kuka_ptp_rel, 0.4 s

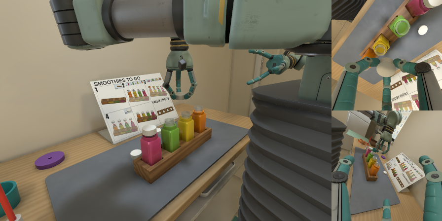R joints -50 114 18 109 10 65 119, 425 -223 288, 15 99 -8, 99 -15 1, 142, tips 0 -82 147, 71 41 147, -71 41 147. L joints 94 41 -83 118 -125 116 133, 445 163 221, 8 -3 -100, -7 100 -4, 34, tips 0 24 145, 22 -13 146, -22 -13 145. Torso joints 370. Base. Camera -33 446 346, 86 -40 -31, -44 -90 -5

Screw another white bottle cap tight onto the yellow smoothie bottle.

R: PTP_REL {A1 0.08, A2 -0.06, A3 -0.05, A4 0.08, A5 -0.03, A6 -0.05, A7 0.02}
L: PTP_REL {A1 -3.26, A2 -1.61, A3 -1.25, A4 -0.03, A5 -1.39, A6 -0.51, A7 3.15}
L: GRIP(19.0)
L: SET_thumb({thumb_x 0.0, thumb_y 7.2, thumb_z 3.1})
L: SET_index({index_x 8.5, index_y -4.5, index_z 6.0})
L: SET_middle({middle_x -7.8, middle_y -3.9, middle_z 5.7})
